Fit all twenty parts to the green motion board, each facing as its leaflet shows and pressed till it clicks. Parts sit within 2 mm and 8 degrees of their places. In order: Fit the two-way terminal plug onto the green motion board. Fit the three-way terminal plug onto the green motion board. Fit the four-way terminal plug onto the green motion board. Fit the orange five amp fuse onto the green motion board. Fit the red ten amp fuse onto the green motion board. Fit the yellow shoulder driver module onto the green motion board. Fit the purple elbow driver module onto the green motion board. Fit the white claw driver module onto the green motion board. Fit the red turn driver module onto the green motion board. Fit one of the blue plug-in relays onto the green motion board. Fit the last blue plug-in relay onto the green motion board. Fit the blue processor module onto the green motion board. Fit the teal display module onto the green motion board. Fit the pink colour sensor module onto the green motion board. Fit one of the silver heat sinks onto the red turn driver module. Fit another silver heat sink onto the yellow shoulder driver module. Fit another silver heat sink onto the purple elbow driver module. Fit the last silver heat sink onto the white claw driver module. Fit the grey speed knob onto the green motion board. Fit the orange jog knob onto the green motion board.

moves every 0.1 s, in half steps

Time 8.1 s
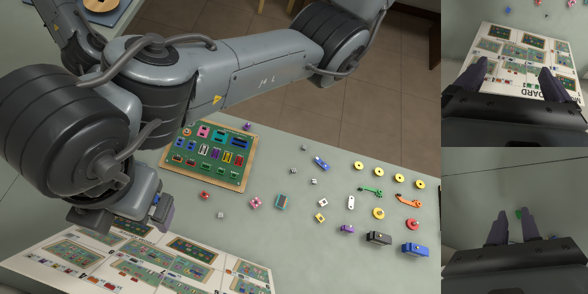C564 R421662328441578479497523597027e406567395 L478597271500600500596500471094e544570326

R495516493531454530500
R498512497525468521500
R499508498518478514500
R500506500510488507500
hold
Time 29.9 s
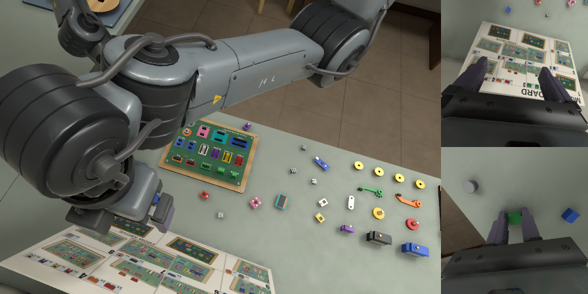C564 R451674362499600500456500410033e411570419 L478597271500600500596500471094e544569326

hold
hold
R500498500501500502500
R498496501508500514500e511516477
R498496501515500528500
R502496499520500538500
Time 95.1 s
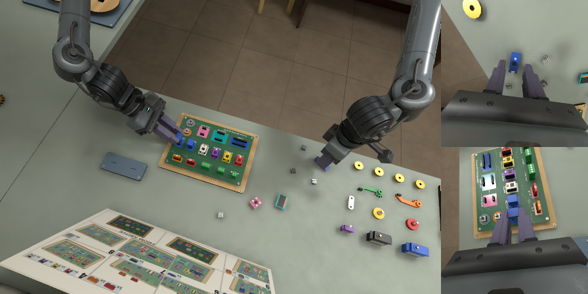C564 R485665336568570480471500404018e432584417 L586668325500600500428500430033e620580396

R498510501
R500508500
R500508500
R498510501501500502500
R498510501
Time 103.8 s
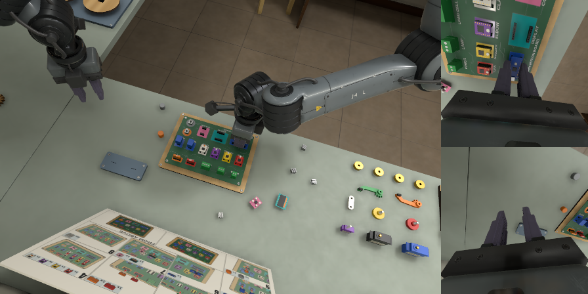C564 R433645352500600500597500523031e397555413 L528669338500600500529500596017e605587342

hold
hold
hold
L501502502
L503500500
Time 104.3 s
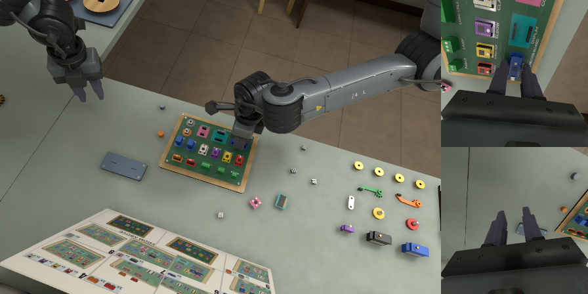C564 R433645352500600500597500523031e397555413 L528669338500600500529500596027e605587342

L504484495500494500500
L510470486500484500515e501508529
L523472464500464500500e507506534
L536484444500444500500e514502527
L544492431499432498500e515500521
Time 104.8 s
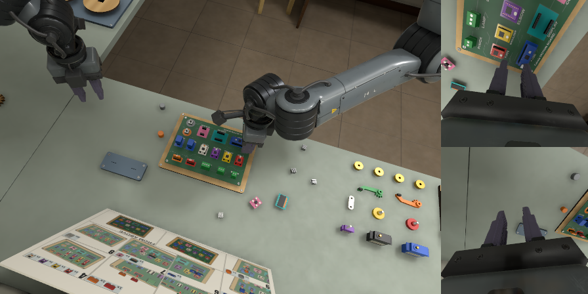C564 R433645352500600500597500523031e397555413 L533663330500600500502500600027e607588348

L548496426499426498500e514500520
L548500426500424500500e513500515
L550504425498424501500e510500510
L548506426498426501500e506502508
L544508431500430500500e498502504
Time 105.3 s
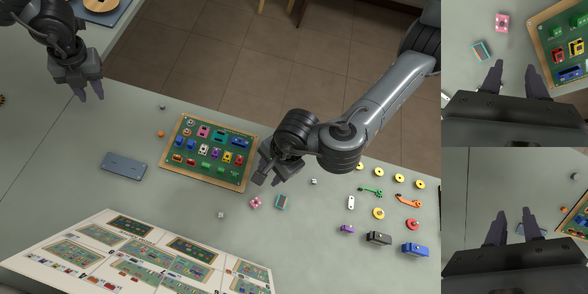C564 R433645352500600500597500523031e397555413 L546664310500600500435500576042e610588352

L539510440500438500500e497500500
L533512450499448498500e499498498
L525514463499462498500e502498499
L516516474498476501500e505498497
L508510487498488501500
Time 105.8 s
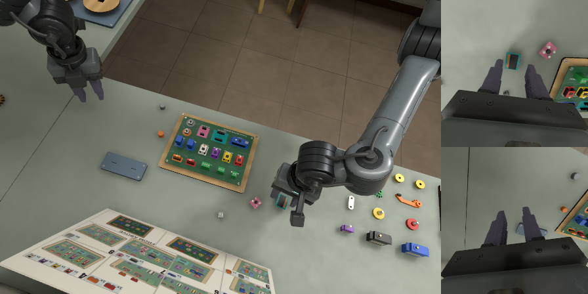C564 R433645352500600500597500523031e397555413 L554667297500600500409500541042e609588351

hold
hold
hold
L501510502
L501520502
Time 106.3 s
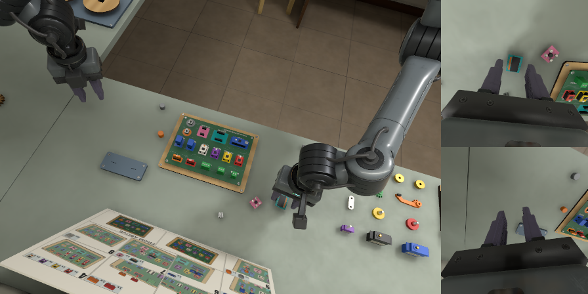C564 R433645352500600500597500523031e397555413 L555669297500600500408500539042e610588351

L501522502
L500518500
L499512498
L499508498500502500460
L500504500500500500460
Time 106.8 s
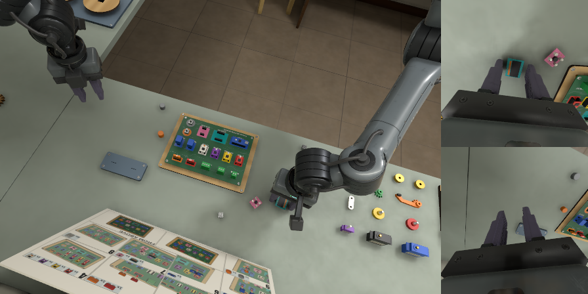C564 R433645352500600500597500523031e397555413 L555673297500600500408500540042e611587350

L500500500500500500460
hold
L500500500500500500472
hold
L498498501500498500500
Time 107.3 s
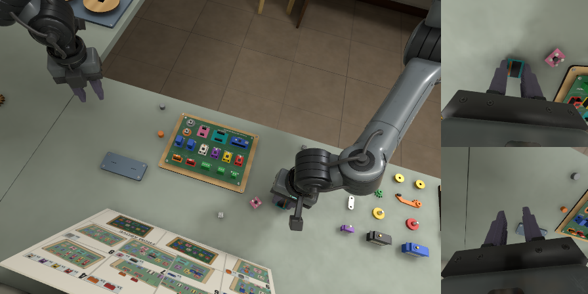C564 R433645352500600500597500523031e397555413 L555673297500600500408500540027e611587350

L493482507500494500500
L484464516500484500500
L470460534500464500500
L453462551502446499500e440524577
L442468564502434499500e435520588
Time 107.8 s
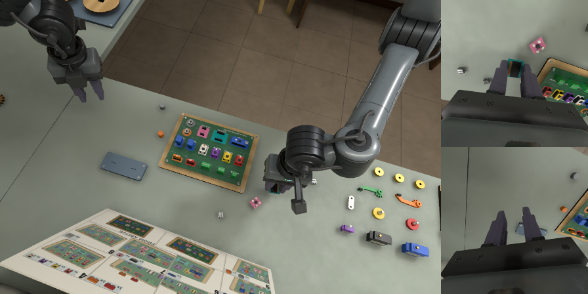C564 R433645352500600500597500523031e397555413 L547664306499600500400499508027e603591361

L438474569502428499500e455510579
L440480567499426498500e483502559
L438484569499426498500
L437490570500426500500
L436494568501426502500
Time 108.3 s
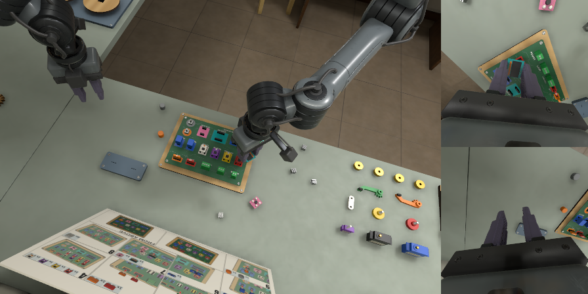C564 R433645352500600500597500523031e397555413 L529659325501600500420500440027e598592375

L437500567500426500500
L439504566498430501500
L450512558498438501500
L459518546501450502500
L472526530501466502500
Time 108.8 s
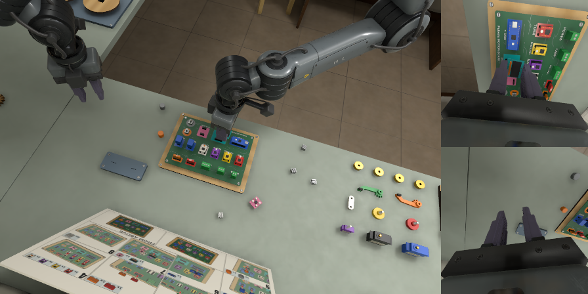C564 R433645352500600500597500523031e397555413 L515662341500600500466500406027e599592371

L483526517500482500500
L495516506500492500500
hold
hold
L500500500
hold
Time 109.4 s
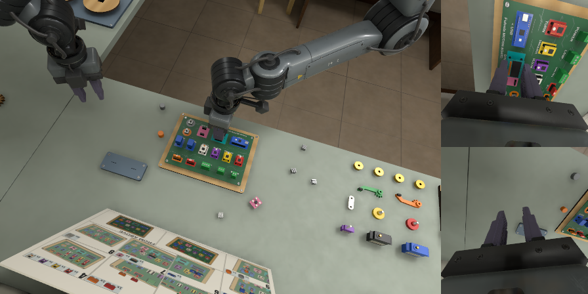C564 R433645352500600500597500523031e397555413 L514665342500600500472500404027e598592369

L500506500
L500510500
L500510500
L500508500
L501508502
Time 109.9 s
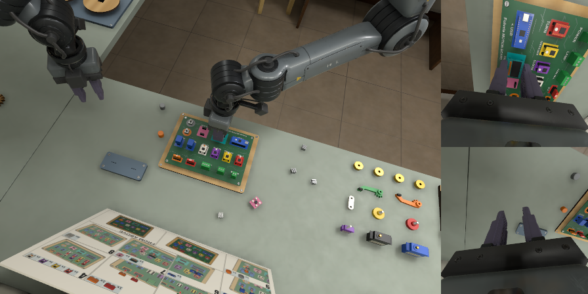C564 R433645352500600500597500523031e397555413 L514667342500600500472500404027e597593368

L501510502
L503512500
L503512500
hold
hold
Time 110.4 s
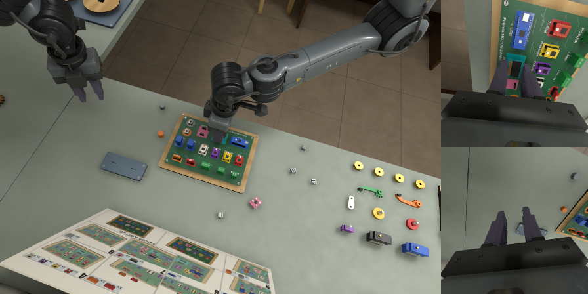C564 R433645352500600500597500523031e397555413 L514668342500600500472500404027e597592368

hold
L503512500
L503516500
L503518500
L503516500
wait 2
L501506502
L501500502
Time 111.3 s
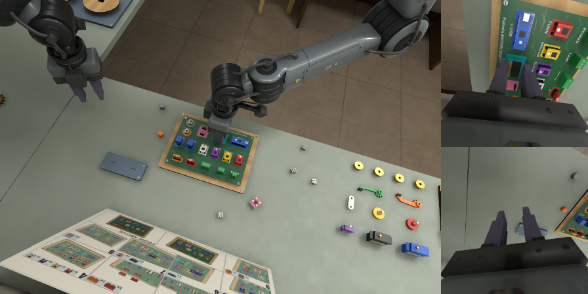C564 R433645352500600500597500523031e397555413 L514669342500600500472500404027e597593368

L500498500
hold
hold
L500498500500500500510
hold
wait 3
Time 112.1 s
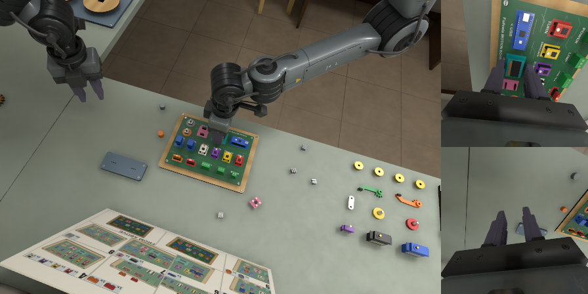C564 R433645352500600500597500523031e397555413 L514669342500600500472500404037e597593368

hold
L502490499
L504468495500502500500
L516460471502512499503
L531464436502524499500
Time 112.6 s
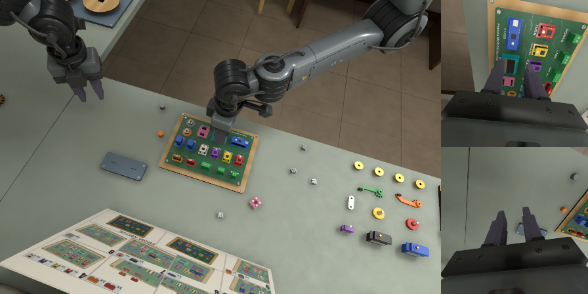C564 R433645352500600500597500523031e397555413 L516662337500600500465501406037e598592371

L544478410500534500500
L553492396500540500500
L556506393500540500500
L555514394500540500500
L549518401499536498500
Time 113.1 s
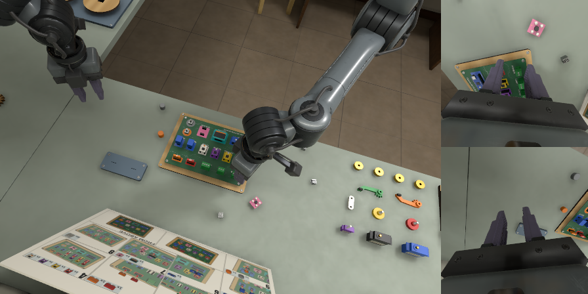C564 R433645352500600500597500523031e397555413 L531663309500600501433501425040e592593370

L543520415499530498500
L533522437498524501500
L523522459498516501500
L514518478500510500500
L503508490
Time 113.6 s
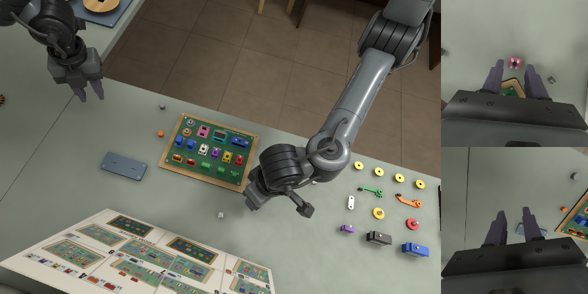C564 R433645352500600500597500523031e397555413 L538668296500600500421500438040e592593359

hold
hold
hold
L500510500
L500520500
L500520500
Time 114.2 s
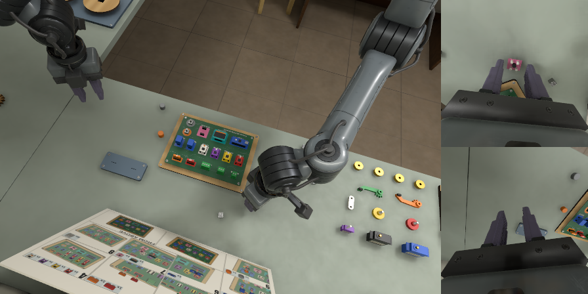C564 R433645352500600500597500523031e397555413 L537670296500600500422500438040e593592357

L501518502500498500500
L501514502
L500510500500500500460
hold
L500500500
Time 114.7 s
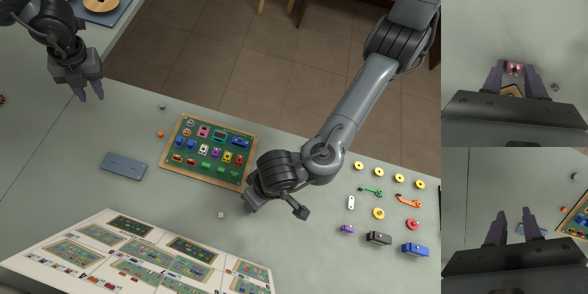C564 R433645352500600500597500523031e397555413 L537673296500600500422500437040e594592355

hold
hold
hold
L500496500
L498480504500498500500
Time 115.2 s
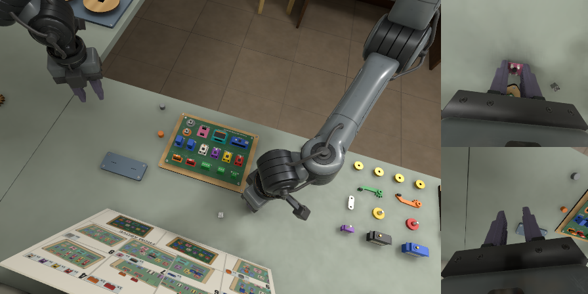C564 R433645352500600500597500523031e397555413 L538673296500600500422500437025e594592356

L491462511500496500500
L474450536500488500500
L455448561500478500500
L442462581500472500500
L435476591499468498500
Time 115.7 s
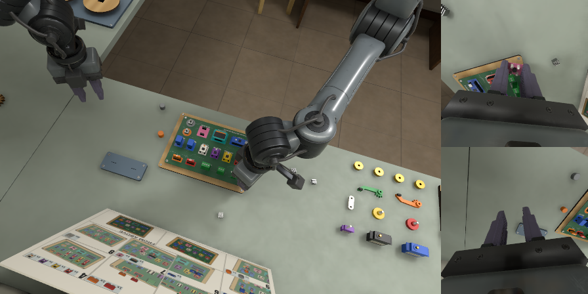C564 R433645352500600500597500523031e397555413 L528661308500600500433500426025e590593368

L433488595500468500500
L431498596501468502500
L433506595502466499500
L435510591500468500500
L444514580501474502500
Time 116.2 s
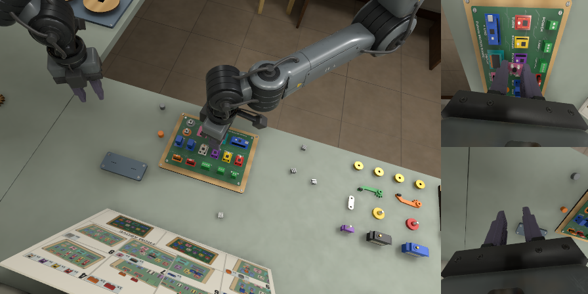C564 R433645352500600500597500523031e397555413 L510661334501600499459500409025e591593368

L455518564501478502500
L467518543501484502500
L481518526500490500500
L492512513
L498504504
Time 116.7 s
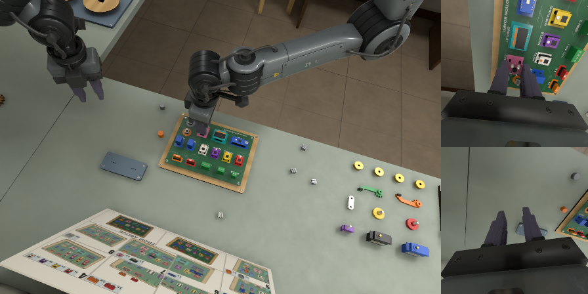C564 R433645352500600500597500523031e397555413 L502665346500600500472500404025e588593366

hold
hold
hold
L500506500
L500512500
L500510500
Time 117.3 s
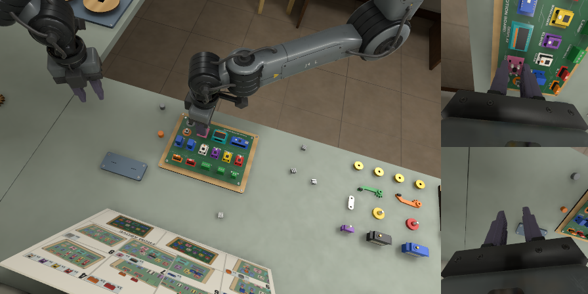C564 R433645352500600500597500523031e397555413 L502667346500600500472500404025e588593365

L500508500
L500510500
L501510502
L503510500
L503512500
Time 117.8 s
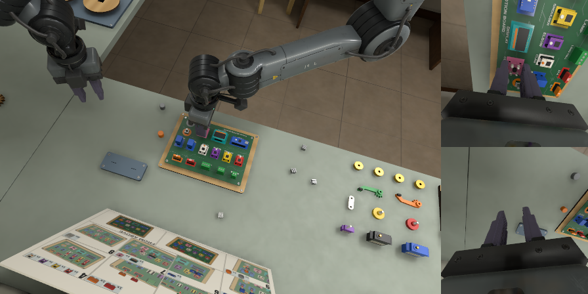C564 R433645352500600500597500523031e397555413 L502668345500600500472500404025e588593365

hold
hold
L503512500
L503516500
L503518500
L503516500
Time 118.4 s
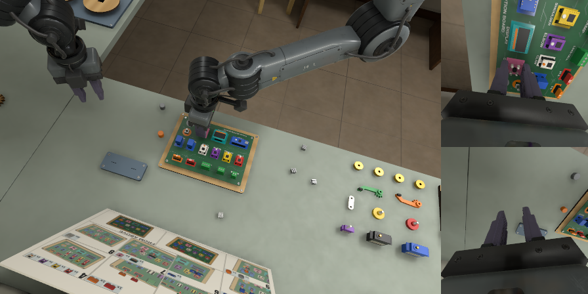C564 R433645352500600500597500523031e397555413 L502669345500600500472500404025e587593364

L503516500
L503514500
L503508500
L502500499
L500498500
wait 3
L500498500500500500510
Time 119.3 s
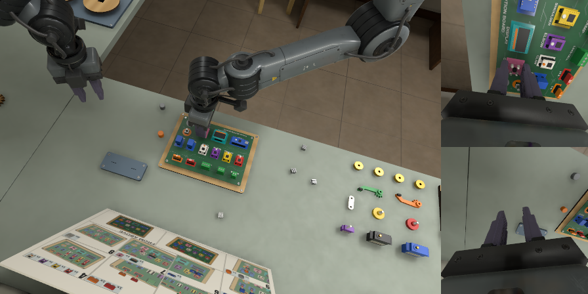C564 R433645352500600500597500523031e397555413 L502669345500600500472500404025e587593364

hold
hold
hold
hold
hold
L506492498
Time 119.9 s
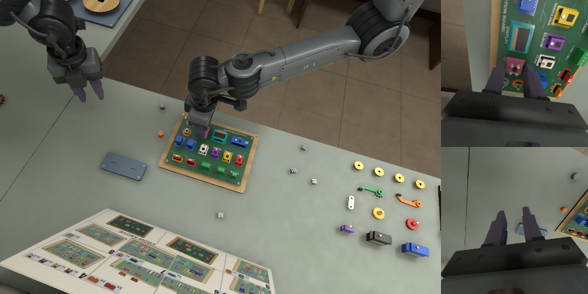C564 R433645352500600500597500523031e397555413 L502669345500600500472500404035e587593364

L515476494500498500500
L538470485500492500491
L571478469500486500500
L599488459500482500500
L612494454500478500500
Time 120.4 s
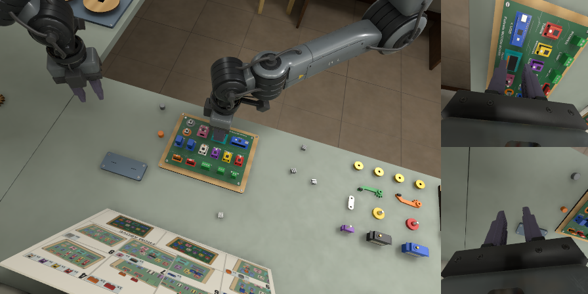C564 R433645352500600500597500523031e397555413 L517663339500600500481500402026e599592371

L614498453500476500500
L613502451499476498500
L611506452499478498500
L610508451500478500500
L602510457500480500500
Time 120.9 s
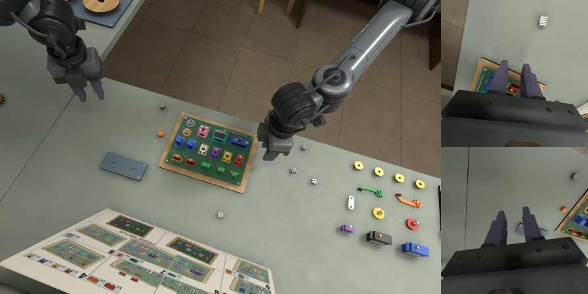C564 R433645352500600500597500523031e397555413 L548664326500600500503500400026e608587388

L588512462499482498500
L568514471499486498500
L546516479500490500500
L526514489500494500500
hold
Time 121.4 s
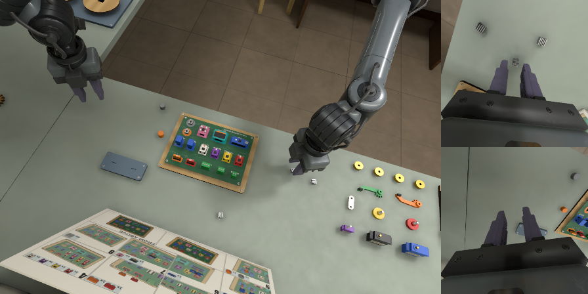C564 R433645352500600500597500523031e397555413 L565668319499600500515500401026e605587394

hold
L500500500
hold
L500506500
L500518500
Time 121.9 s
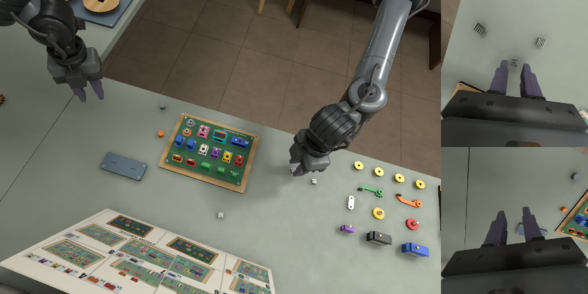C564 R433645352500600500597500523031e397555413 L565668319500600500515500401026e606587393

L500524500e506500491
L500524500500498500500e504500492
L498520501e504502492
L500512500e505502494
L502506499500500500474e502500496
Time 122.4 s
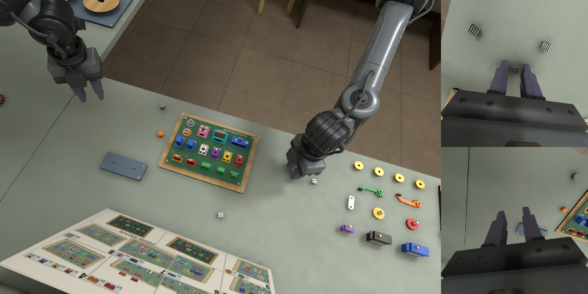C564 R433645352500600500597500523031e397555413 L565674319500600500516500401026e607587391

Le502500499
hold
hold
hold
hold
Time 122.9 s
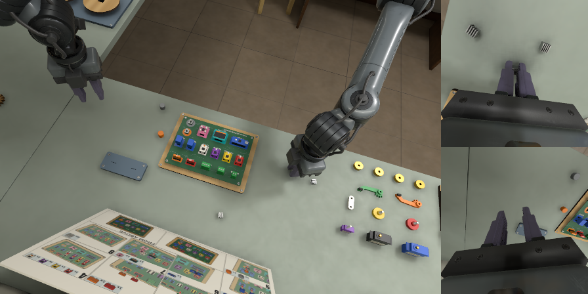C564 R433645352500600500597500523031e397555413 L565674319500600500516500401011e608587391

L493492500500502500500
L481476501500506500500
L456466504500514500500
L427462511500524500500
L405464511500532500500
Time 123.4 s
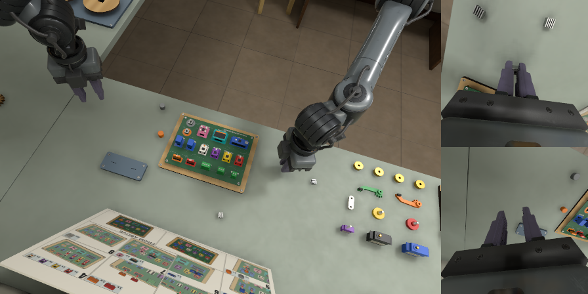C564 R433645352500600500597500523031e397555413 L556667320500600500505500400011e607588389

L392472511500536500500
L397480510500534500500
L411488510500530500500
L433498509501524502500
L455510505501516502500
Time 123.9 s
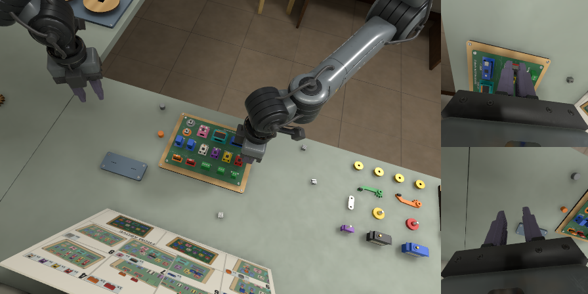C564 R433645352500600500597500523031e397555413 L530663323500600500475500403011e600592376

L475512503
L491506501500502500500
hold
hold
L501506502499500498500
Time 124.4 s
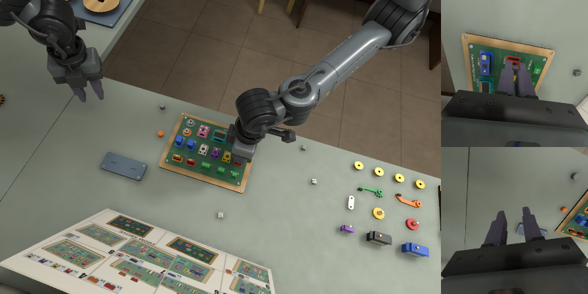C564 R433645352500600500597500523031e397555413 L527664323500600500472500404011e599592373

L501510502
L502510499
L500508500
L500510500
L500510500
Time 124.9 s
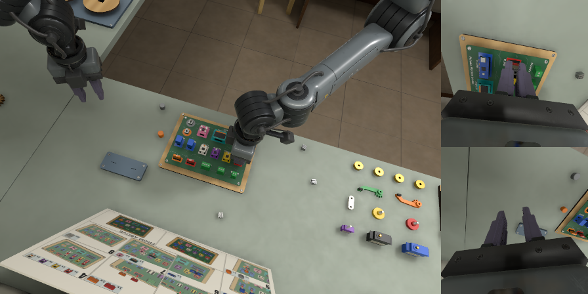C564 R433645352500600500597500523031e397555413 L527667323501600499472500404011e599592371

L501512502
L501516502
hold
hold
L501506502
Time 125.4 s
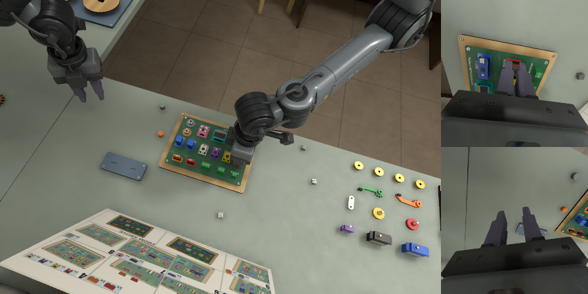C564 R433645352500600500597500523031e397555413 L527668323501600499472500404011e599592371

L501498502
L500496500
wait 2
L500502500
L500508500
L500510500
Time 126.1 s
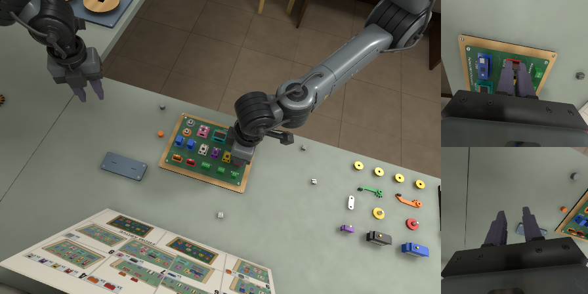C564 R433645352500600500597500523031e397555413 L527667323501600499472500404011e599592371

L500514500
hold
L501512502
L501506502
L501500502
hold
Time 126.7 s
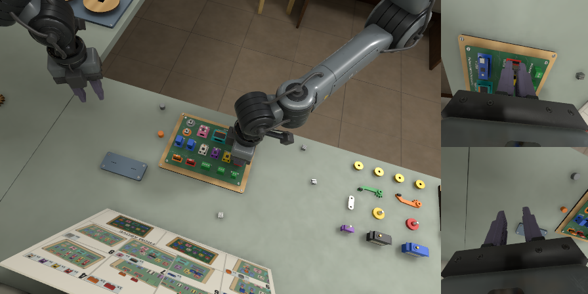C564 R433645352500600500597500523031e397555413 L527668323501600499472499404011e600592371

hold
L500500500
hold
L500500500500500500510
hold
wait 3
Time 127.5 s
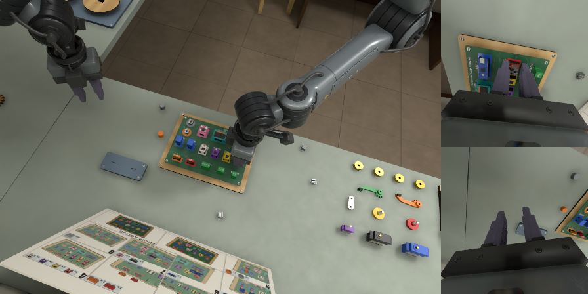C564 R433645352500600500597500523031e397555413 L527667323501600499472500404021e600592371

hold
L503496500500502500500
L510484497500508500500
L523472494502514499505
L545472490502530499500
L567478487500548500500
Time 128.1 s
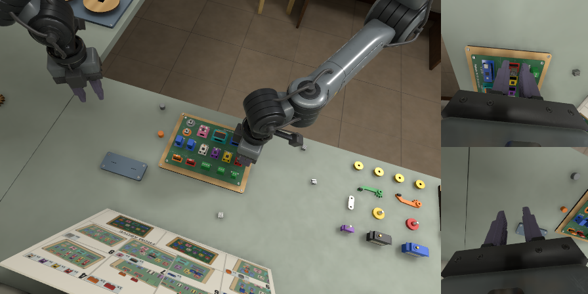C564 R433645352500600500597500523031e397555413 L533662322501600500459500409021e600592376

L585488481500558500500
L593496478500562500500
L594502477500566500500
L594508477502566499500
L593512478502562499500e527494496
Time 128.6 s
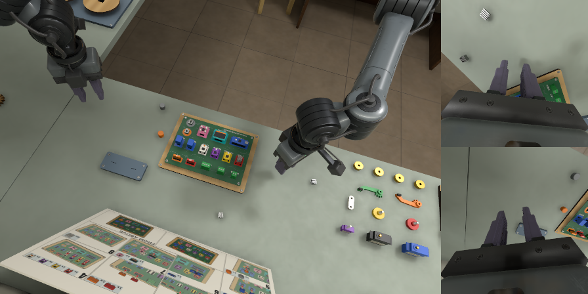C564 R433645352500600500597500523031e397555413 L558662316500600499414500449026e606590382

L586516480500560500500e548488481
L576518483500552500500e564484469
L563518485500542500500e564480466
L542518490500530500500e550480474
L527518493500518500500
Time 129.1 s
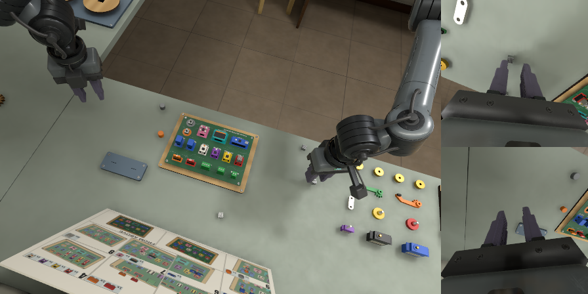C564 R433645352500600500597500523031e397555413 L577666312500600500400500491026e621585375

L513512498500508500500
L504502499500502500500
hold
hold
L498512501
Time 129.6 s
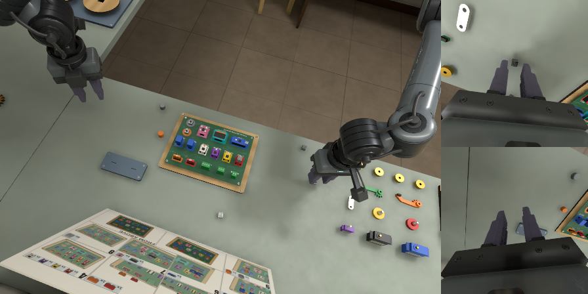C564 R433645352500600500597500523031e397555413 L579668311500600500400500495026e623584374

L498524501
L500526500
L499522498
L500516500
L500510500500500500474
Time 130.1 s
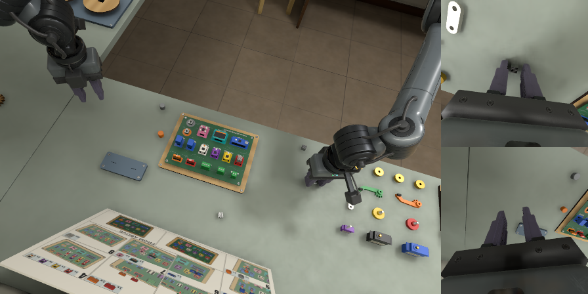C564 R433645352500600500597500523031e397555413 L578674311500600500400500495026e625583372

hold
hold
hold
hold
hold
